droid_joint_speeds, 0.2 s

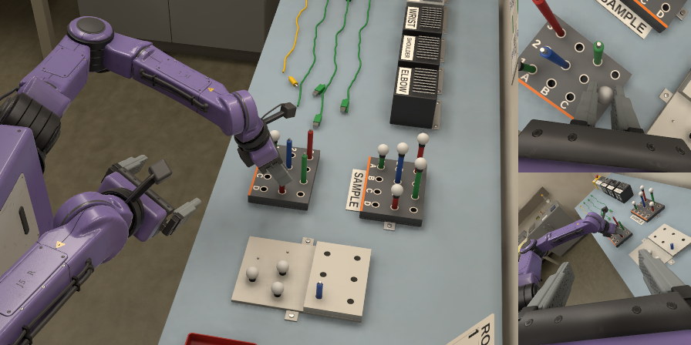R joints 144 44 69 127 133 24 9, 370 68 411, 20 88 -44, 85 -38 -37, 94. L joints 141 93 28 113 -98 -74 -105, 492 479 77, 41 20 -89, 43 -90 0, 23. Torso joints 724. Camera 656 -787 1264, -12 72 -68, 99 16 0

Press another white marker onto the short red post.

[0.00, 0.01, 0.00, 0.00, 0.00, 0.00, 0.00, 0.00, 0.00, 0.03, 0.00, 0.01, -0.03, 0.02, -0.01, 0.61, 0.000]
